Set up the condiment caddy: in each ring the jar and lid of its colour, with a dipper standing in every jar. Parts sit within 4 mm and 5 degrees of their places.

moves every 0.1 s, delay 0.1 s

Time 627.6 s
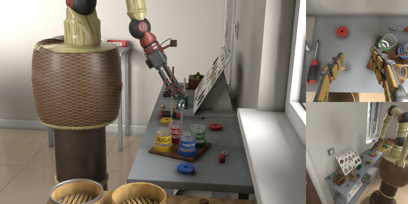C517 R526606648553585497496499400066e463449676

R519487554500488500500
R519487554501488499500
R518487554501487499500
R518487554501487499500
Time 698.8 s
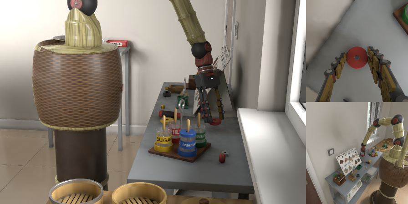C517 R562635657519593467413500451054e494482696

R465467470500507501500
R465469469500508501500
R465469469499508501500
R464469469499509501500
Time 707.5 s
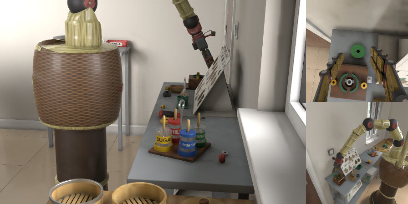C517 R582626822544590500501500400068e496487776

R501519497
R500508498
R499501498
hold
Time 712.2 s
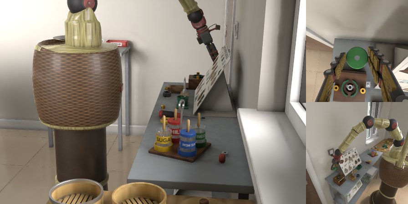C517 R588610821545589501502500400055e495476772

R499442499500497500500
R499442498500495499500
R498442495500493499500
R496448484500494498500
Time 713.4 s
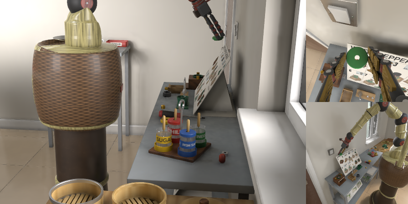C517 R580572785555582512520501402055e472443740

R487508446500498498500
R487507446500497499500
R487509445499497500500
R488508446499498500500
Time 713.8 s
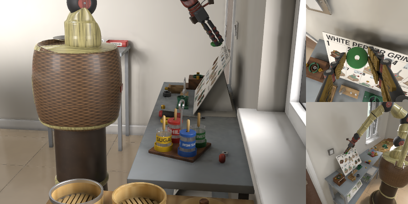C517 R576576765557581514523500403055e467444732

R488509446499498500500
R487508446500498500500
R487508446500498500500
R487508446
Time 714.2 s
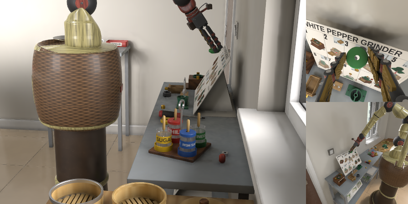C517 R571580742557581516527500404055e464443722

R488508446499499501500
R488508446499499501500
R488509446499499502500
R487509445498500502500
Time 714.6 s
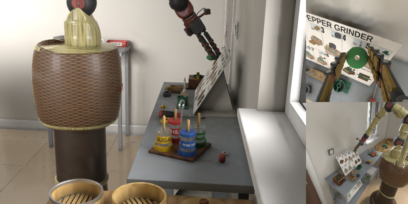C517 R566584720556581518530501405055e465443713

R487508445498500503500
R487508446498500503500
R488508446499500503500
R487509446498500503500
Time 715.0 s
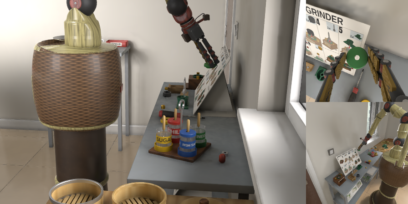C517 R560589694552584517531500405055e470443699

R487508446498500503500
R488508446498501504500
R488508447498501504500
R488509447498501503500
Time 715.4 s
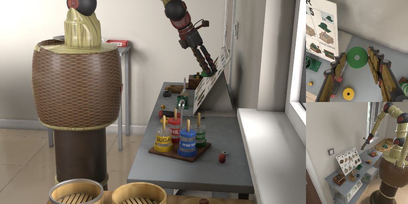C517 R555592674548586516531501405055e472444689

R488508447498501502500
R487508447498501502500
R487508447499501503500
R488508448499502502500
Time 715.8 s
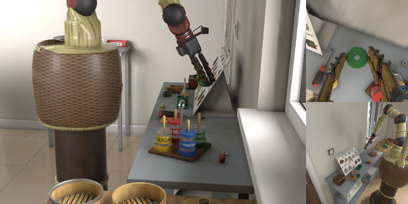C517 R550597648545588515530500405055e474449673

R489508448498502502500
R488508449498502501500
R488508450499502501500
R489509456499502500500
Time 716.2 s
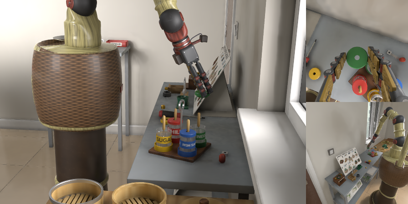C517 R545601625543589513528501404055e473454660

R491510463499502500500
R494510477
R496509488
R497506497
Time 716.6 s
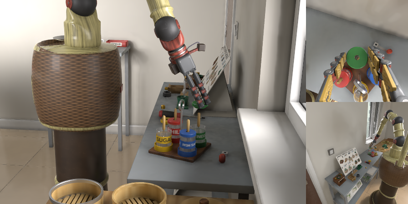C517 R542606612543589512526501404055e473459653

hold
hold
hold
hold
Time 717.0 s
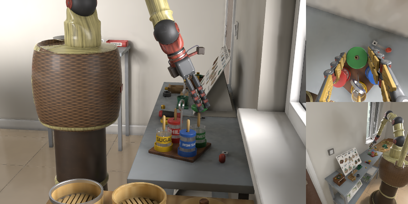C517 R541608611543590511526500403055e473461652

R500498502
R500498503
hold
hold
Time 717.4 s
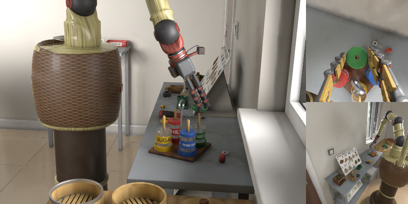C517 R542608611543590512526500403055e473461652

hold
R498499501
R497502502
R498507502
R498511501
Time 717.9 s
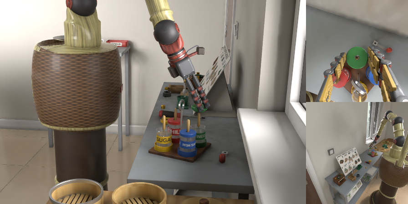C517 R541609611543590512526500403055e473462652

R499517501
R498522501
R498522501
R498519501
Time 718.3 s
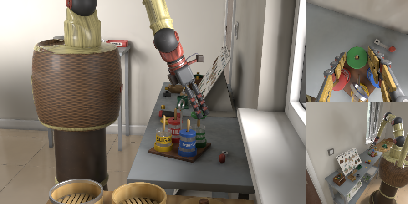C517 R541616611543590512526500404055e475466649

R499514502
R499510502
R499506501
R498504501
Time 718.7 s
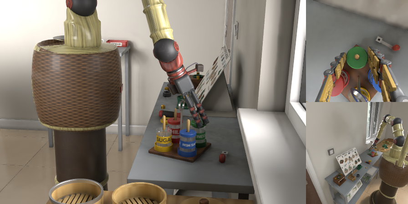C517 R541623611543590512526500403055e477472647

hold
R499499501
hold
hold
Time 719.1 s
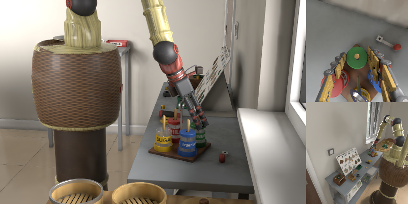C517 R541625611543590512526500403055e477473647

R499498501500500500513
hold
hold
hold
hold
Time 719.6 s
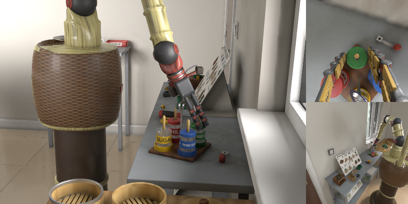C517 R541625611543590512526500403058e477473646

hold
hold
hold
R499487502
R499473502
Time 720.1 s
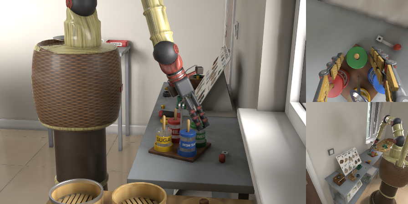C517 R541624611543590512526500403068e477472647

R499458502
R497453506500499500500
R492457517500495500500
R486469530500491501500
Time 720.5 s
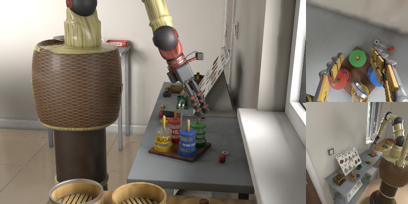C517 R541610612543589511526500404068e473462652

R482491539500488502500
R481511543500486502500
R481523545500485502500
R481524544500484502500
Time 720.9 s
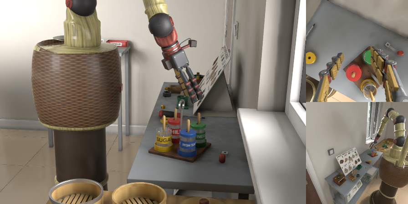C517 R533606629539590518544499410068e471455660

R480523544500483502500
R480523543500483501500
R479524543499483501500
R479524543499483502500
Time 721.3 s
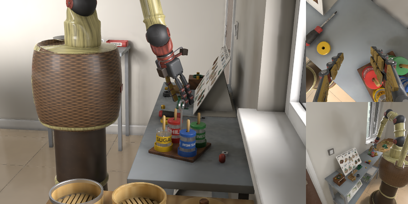C517 R526617647531591526564500423068e474459662

R481523543499483502500
R481523542499483501500
R483520538499485500500
R485516532499488500500
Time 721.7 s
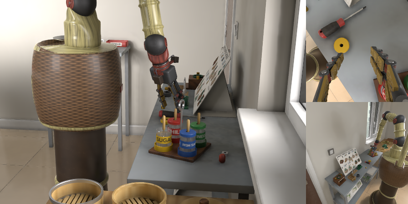C517 R519627662523592531580500439068e478463665

R488512523500492501500
R492508515500495501500
R496503508
hold
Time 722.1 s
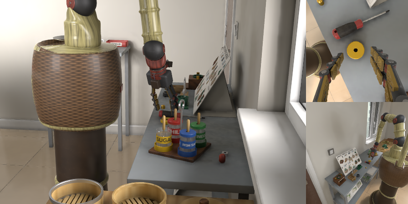C517 R514633673518593533587500451068e480467668

hold
R499498501
R500500502
R502512507
R504524512
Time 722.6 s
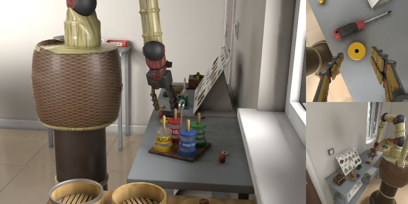C517 R514633673518593533587500451068e481468668

R503524512
R503516508500500499500
R501507504
hold
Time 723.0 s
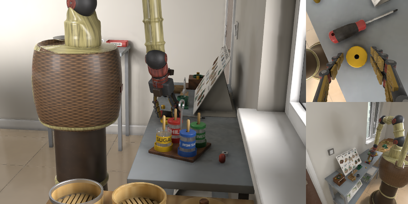C517 R516642677518593533587501451068e485476668

hold
hold
R499499501500500500480
Re510499496
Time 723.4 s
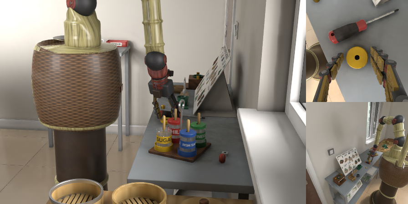C517 R516643678518593533587500451068e485477668

hold
Re507499498
hold
hold
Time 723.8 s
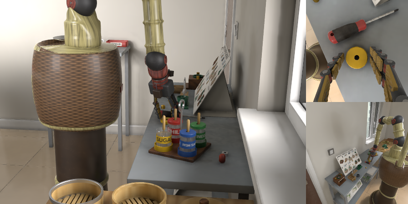C517 R516643677518593533587500451062e486477668

hold
hold
hold
R499498501500500500490
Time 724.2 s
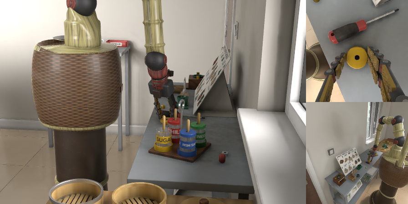C517 R516643678518593533587501451054e486477667

hold
hold
hold
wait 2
R499499501
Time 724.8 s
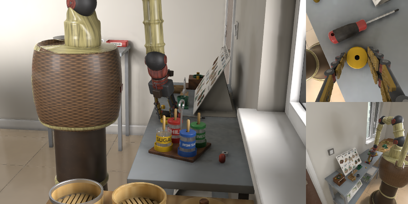C517 R516643678518593533587501451053e486476667

hold
hold
R499486501
R499472501
R499458499499501500500
